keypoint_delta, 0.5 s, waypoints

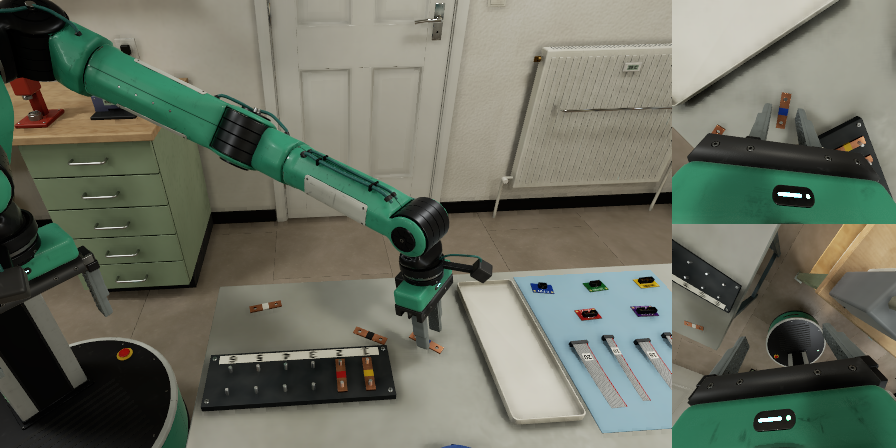R -332 399 344, 0 100 0, -66 0 -75, 110. L 152 592 507, 17 98 -12, -60 0 -80, 36. Camera 621, -1 58 81, 100 1 0

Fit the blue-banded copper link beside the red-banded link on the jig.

R500500500500500500500501500 L500516500510501513492501489
